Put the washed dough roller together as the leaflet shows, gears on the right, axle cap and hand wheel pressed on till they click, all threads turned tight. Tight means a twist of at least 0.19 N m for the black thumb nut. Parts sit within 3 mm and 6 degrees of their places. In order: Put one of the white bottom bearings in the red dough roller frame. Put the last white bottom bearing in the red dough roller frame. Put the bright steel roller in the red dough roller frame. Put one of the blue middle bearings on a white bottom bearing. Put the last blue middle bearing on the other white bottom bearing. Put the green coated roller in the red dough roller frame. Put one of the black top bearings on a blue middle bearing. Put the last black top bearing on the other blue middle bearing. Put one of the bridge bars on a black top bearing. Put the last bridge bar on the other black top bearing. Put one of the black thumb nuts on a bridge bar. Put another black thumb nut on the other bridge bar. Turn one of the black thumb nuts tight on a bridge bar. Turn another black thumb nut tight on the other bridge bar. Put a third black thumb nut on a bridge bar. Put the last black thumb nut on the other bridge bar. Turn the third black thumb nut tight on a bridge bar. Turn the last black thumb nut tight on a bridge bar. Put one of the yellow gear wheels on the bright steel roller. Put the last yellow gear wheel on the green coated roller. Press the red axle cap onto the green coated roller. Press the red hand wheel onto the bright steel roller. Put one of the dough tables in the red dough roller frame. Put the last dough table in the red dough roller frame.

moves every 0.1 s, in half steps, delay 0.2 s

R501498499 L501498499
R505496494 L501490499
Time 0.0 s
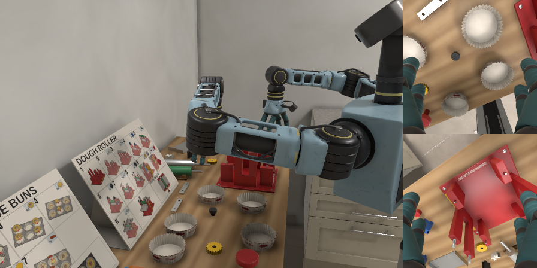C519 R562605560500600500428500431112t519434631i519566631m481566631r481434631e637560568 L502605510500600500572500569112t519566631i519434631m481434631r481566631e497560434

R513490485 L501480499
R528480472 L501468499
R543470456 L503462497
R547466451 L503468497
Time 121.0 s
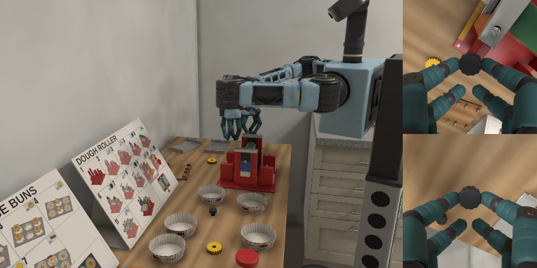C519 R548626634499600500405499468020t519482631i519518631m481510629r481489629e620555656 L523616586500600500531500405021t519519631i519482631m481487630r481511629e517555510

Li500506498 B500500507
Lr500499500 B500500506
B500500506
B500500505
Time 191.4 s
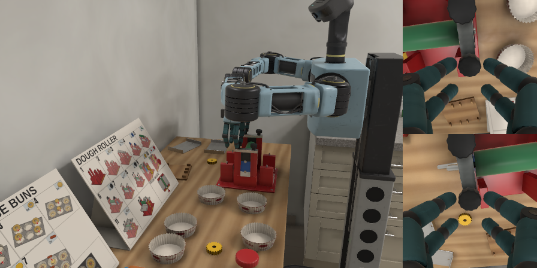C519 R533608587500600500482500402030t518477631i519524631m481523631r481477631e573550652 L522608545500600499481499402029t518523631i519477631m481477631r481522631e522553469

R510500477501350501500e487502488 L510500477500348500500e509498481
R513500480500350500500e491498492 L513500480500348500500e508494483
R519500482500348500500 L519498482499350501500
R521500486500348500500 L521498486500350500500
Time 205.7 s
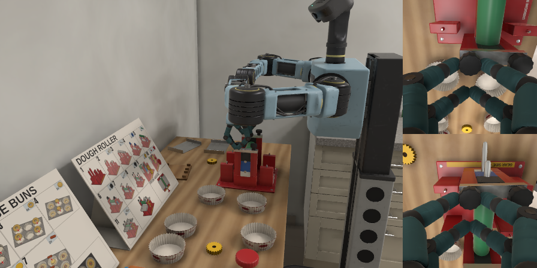C519 R536609582500600500590500456019t518482630i519517630m481506626r481494626e570551650 L525609540501600500590499457019t519518630i519482631m481494627r481506627e524553464

R494498522499652501500i500484494m500497499 L494498522501652501500t500493498i500514495m500501500r500499500
R498498523499652501500t500510497i500485495r500502500 L498498523501652501500i500512496m500500501r500499500
R502498524500652500500t500509497i500487496m500499500r500501500e515498513 L502498524500652500500t500494498m500499500r500501500e490500523
R507498522500650500500t501508498i500489497m500501501r500499501e515496513 L508498524500652500500t500495499i500511496m500499500r500501500e491498524
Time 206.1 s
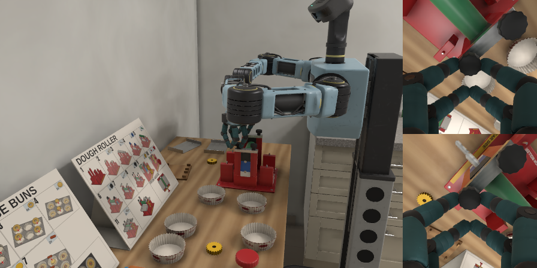C519 R533609585500600500530500405019t518482631i519518631m481506627r481494627e572551651 L522609543500600500530500405020t519518630i519482631m481493627r481507627e522553467

R511498521500650500500t501506498i500490497m500502501r500498501e516494515 L512498522500650500500i500510497m500499500r500502500e491500527
R515500519500650500500t501505498i499492497m500503501r500496501e516496515 L518498519500650500500m500499501r500501501e494502522
R521500516500652500500t500504499i499493498m500504502r500495502e516496515 L521498516501650499500e497502519
R523500513500652500500i499494498m500505501e516500515 L523498510501652499500t500495499i500509497m500499501r500501501e498502514
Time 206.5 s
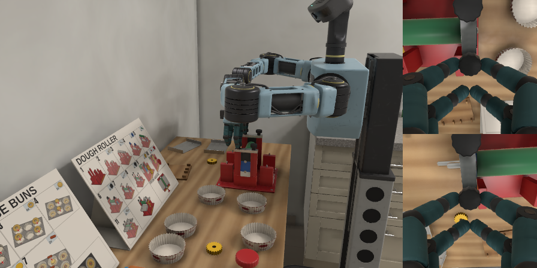C519 R534609588500600500451500413020t518482631i519518631m481508628r481492628e574550654 L522609547500600500451500413020t519518631i519482631m481492628r481508628e521553471

R526498507500650500500t500505498i499492497m500501500r500499500e515498513 L526498507501652499500t500496499m500498501r500501501e499504510
R526498505500650500500i499491497e512496511 L527498503501652501500i500507498m500497501r500503501e502504507
R525498499500650500500t500505499i499490497r500501499e509496508 L528498499501652501500t500497499i500505498m500496501r500504501e502502504
R525498493500652500500t500506499i499487496m500496499r500504499e504496504 L525498493501650501500t500498500i500504499m500496501r500504501e503500500
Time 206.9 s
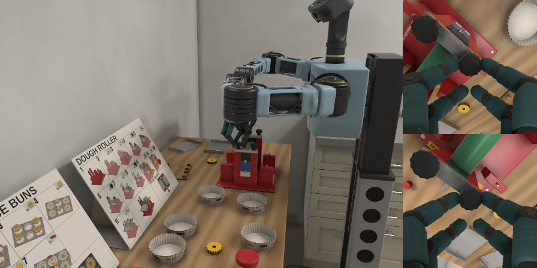C519 R537609591500600500403500476020t518482630i519519631m481511629r481488629e577549656 L526609549501600500403501476020t519518631i519482631m481490629r481509629e521554473

R524498489500644500500t500508498i499486495m500494498r500505498e501496501 L524500489500642500500
R518500492500606500500i499487495m500496498 L517500491500606500500t500496499i500506499m500500499r500499500
R511500494t501506498i499489496m500501500r500499500 L511500494t500495498i500506498m500502499
R506500497500526500500t501504499i499492498m500504502r500496502 Lm500501499
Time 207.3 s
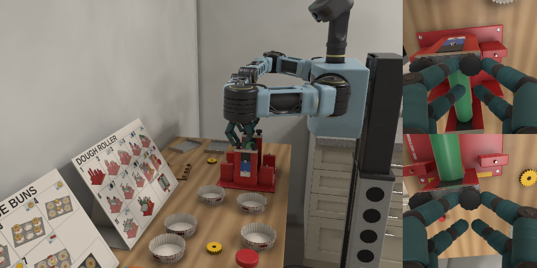C519 R540609590500600500415500552020t518482631i519518631m481507627r481492627e577549656 L529609548500600500415500552021t519519631i519482631m481486630r481513630e521553472

Rt500503499i499494498m500505502r500495502 Lt500496499r500500499
Ri499494498m500505502r500495502 Li500505499m500499501r500501500
Rt500502499i499495498m500504501r500496501
Ri499496499m500502501r500498501 L503498500500502500500t500497499i500503499
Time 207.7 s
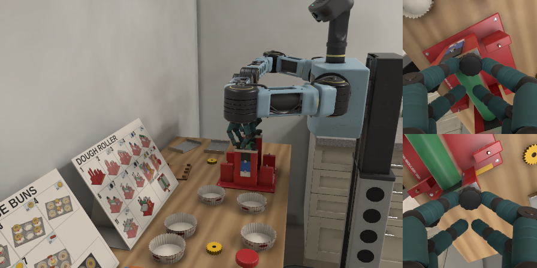C519 R541609589500600500426500567021t519482631i519519631m481511629r481489629e577549656 L530609548500600500426500567020t519519631i519482631m481488629r481511629e521554472

R504498498500508500500t500501500i500499500m500499500r500501500 L504498498500508500500t500499500i500501500m500501500
R504498498500506500500t500499500i500501500 Lt500501500i500499500m500500499
R499498501500468500500t500497500i500503500m500501499r500499499 L499500501500468500500t500503500i500497500m500497499r500503500
R492500506500420500500t500495500i500504500m500504500r500496500 L490500505500420500500t500504500i500496500m500496500r500504500
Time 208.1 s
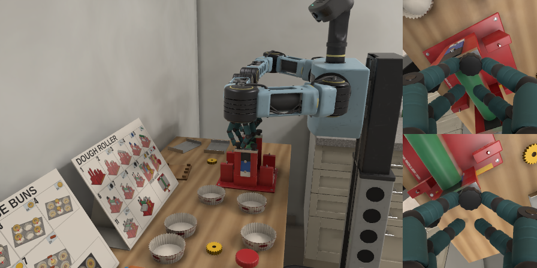C519 R541609589500600500427500568022t518481631i519519631m481513630r481487630e577549656 L530609548500600500427500568022t519520631i519482631m481487630r481512629e521554472

R485500508500380500500t500497500m500504500r500496500e497506497 L482500508500378500500m500496500r500504500
R480500507500360500500t500498500m500505500r500495500e494504495 L479500508500360500500t500501500i500497500m500496501r500506501
R477498501500352500500i500500499m500505501r500495501e491498492 L478500504500352500500m500495501r500506501
R477498498500350500500i500499500m500505501r500495501 L479498497500350500500m500495501r500505501e501494499
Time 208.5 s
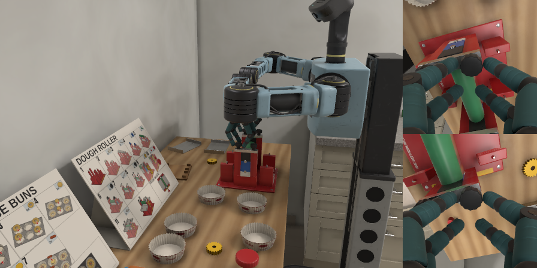C519 R540609590500600500406500534030t518477631i519523631m481516629r481484629e577550656 L528609549500600500406500534029t519523631i519478631m481483629r481516630e521554473

R480498492500348500500m500505501r500496501 L480498492499350501500m500496501r500504501e501494496
R481498488500350500500r500497501 L481498488499350501500m500497501e502494491
R485500484500348500500m500502501 L485500484500350500500e505498483
R485500481500350500500 L488500481500348500500e505500483
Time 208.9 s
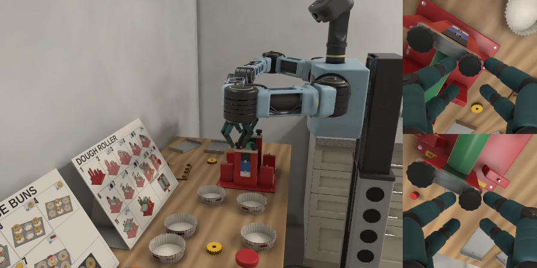C519 R536609590500600500411500455030t518477631i519523631m481521630r481479630e575549655 L525609549500600500411500455030t519523631i519477631m481479631r481521631e521553472

R491500478499348501500i500501500e485498487 L491498478500348500500r500501500e506498478
R495498476499350501500r500499500e482508484 L495498476500350500500e508498480
R500500476499350501500e484512485 L500500476500350500500e509498476
R506498476501350501500e484514485 L506498476500350500500
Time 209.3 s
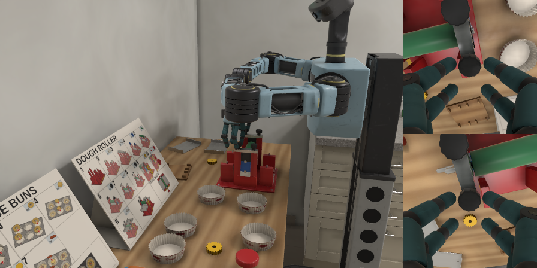C519 R533609587500600500471500404030t518477631i519523631m481523631r481478631e573549652 L522609546500600500472500404030t519523631i519477631m481477631r481523631e522553469

R510498477501348501500e488504489 L510498477499348499500
R515498481501348501500 L515500478499350499500
R518498484500348500500 L519500482499350499500
R521500486500350500500 L521500486499350501500
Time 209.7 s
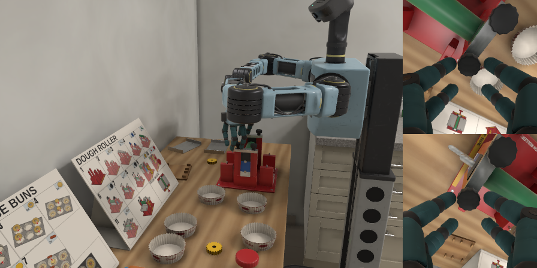C519 R534609583500600500550500413031t518477631i519523631m481523631r481477631e571551650 L523609542500600500550500413030t519523631i519477631m481477631r481523631e523553465

R522500491500350500500e500504500 L524498492499348501500e501498496
R524500495500358500500e503502503 L524498495499356501500e500496497
R520500496500394500500e503498503 L518498498500394500500e500494500
L513500498500438500500e500496503
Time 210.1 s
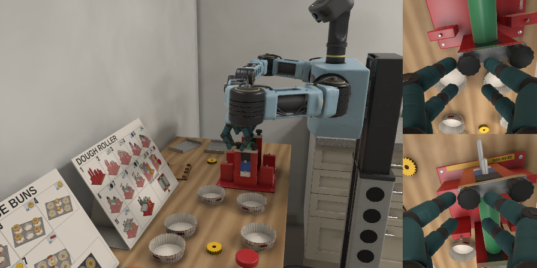C519 R537609581500600500597500477031t518477631i519523631m481523631r481477631e570551650 L526609540500600500597500477030t519523631i519477631m481477631r481523631e524553464

hold
hold
hold
hold
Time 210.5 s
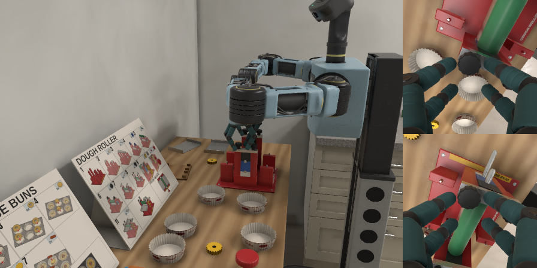C519 R539609581500600500599500513031t518477631i519523631m481523631r481477631e571551650 L528609540500600500599500513030t519523631i519477631m481477631r481523631e524552464

R503498503500492500500t500505500i500495500m500495500r500505500 L503498500500494500500t500494500i500506500m500505500r500495500
R504498504500484500500 L501500501500486500500
Rt500505500i500495500m500495500 Lm500505500r500495500
R501498501500496500500t500503499i500496499m500496499r500504499 L501500501500498500500t500496499i500507498m500506499r500494499
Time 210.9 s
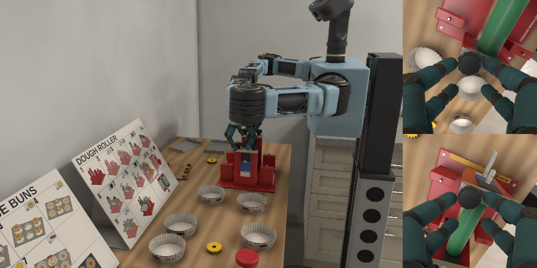C519 R539609581500600500599500516024t518480631i519520631m481519631r481480631e571551651 L528609540500600500599500516023t519519631i519480632m481480631r481520631e524552464

R496500499500536500500t500508497i500488496m500489496r500511496 L494500500500538500500t500490496i500514494m500513495r500487495
R489500501500580500500t500512495i500481492m500482492r500517493 L489500501500580500500t500488495i500518492m500516493r500484493
R485500502500614500500 L485498502500612500500t500491496i500513494m500509496r500492496
R482498505500630500500t500512496i500482493m500491496r500509497 L482498505501628501500t500493498i500510496m500500499r500501500e499500507
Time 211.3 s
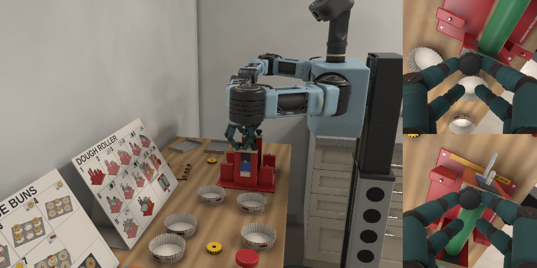C519 R538609581500600500600500505019t518482630i519518631m481509628r481490628e571551650 L527609540500600500600500503019t519518631i519483631m481492627r481508627e524553464

R483498509500634500500t500510497i500484494m500497499r500504499e499498499 L483498509503634500500t500494498i500509497m500497501r500503501e499498507
R484498512501636501500i500485495m500498500r500503500e501492501 L484498512503636500500
R487498515501636501500t500509498i500487496m500499500r500501500e503492503 L487498515500636500500i500510497m500499501
R489498517501636501500t500507498i500488496m500500501r500499500e506492505 L489498517500636500500t500493497i500511496r500499500
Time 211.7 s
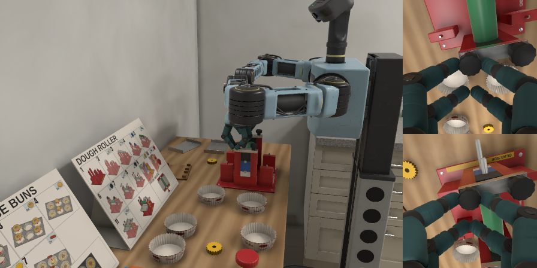C519 R535609582500600500579500439019t518483630i519518631m481506627r481493627e570551650 L524609541501600500579500438020t519518631i519482631m481492627r481509627e523553464

R494498522500636500500t500506499i500490497m500501501r500498501 L494498522500636500500i500512496m500501500
R497498521500630500500t500504499i500493498m500504502r500496502 L497498521501630501500
R499498516500596500500t500503499i500494498m500505502r500495502 L501496517501596501500t499492498i500513496m500502499r500498500
Rt501502499i500495498m500506501r500495501 Li500514495m500503499r500498499
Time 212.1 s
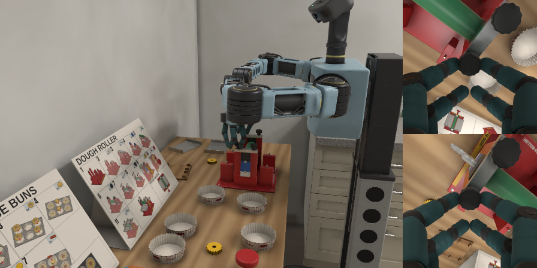C519 R533609585500600500518500402020t518482631i519518631m481508628r481491628e572551651 L522609544501600500517500401020t519518630i519482631m481492628r481508627e522553467

Ri500496499m500505501r500495501 L503498503500524500500
Rt500501500r500496501 Li500512496m500501500
Rt500504499i500493498m500499500r500501500 Lt500493498i500511497m500499501r500501501
Rt500506498i500489496m500494498r500506498 Lt500494498i500509497m500497501r500503501
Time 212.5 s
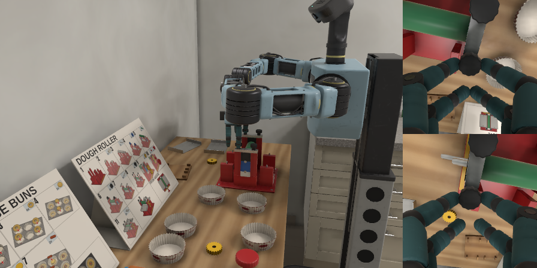C519 R533609586500600500494500400021t519482631i519519631m481514630r481485630e572551652 L522609545500600500493500400020t518518631i519482631m481493627r481507627e522554468

R503500500500502500500t500510497i500484494m500489496r500511496 Lt500492497i500513495m500501499r500499500
R501500501500508500500t500519492i500471485m500478488r500522488 L501498501500506500500t500483493i500527487m500515492r500486492
R503498503500514500500t500528485i500458473m500469478r500531478 L503498503500514500500t500473486i500540474m500528480r500472481
R503498503500514500500t500529483i500456469m500471477r500530477 L503498503500514500500t500471483i500543470m500529478r500471478
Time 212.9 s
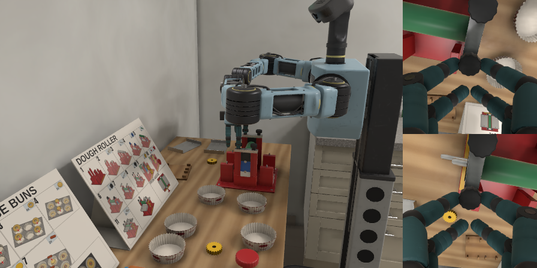C519 R533609586500600500493500400019t518483631i519518631m481505627r481494627e572551652 L522609545500600500492500400019t518517630i519482631m481494627r481507627e522554468

Rt500530483i500456468m500470477r500530477 Lt500469483i500544469m500529478r500471478
hold
R503498500500506500500 L503496500500506500500
R503498503500528500500 L504496504500528500500t500470483e499490504
